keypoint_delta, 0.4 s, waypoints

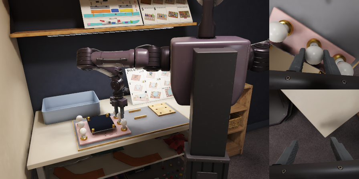R 566 537 1264, 0 100 0, 28 0 96, 69. L -120 598 1188, 0 100 0, 75 0 -66, 37. Base. Camera 1459, -1 34 94, 100 4 0

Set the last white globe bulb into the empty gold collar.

R500500500 L500500500463500486539500515 B500500500
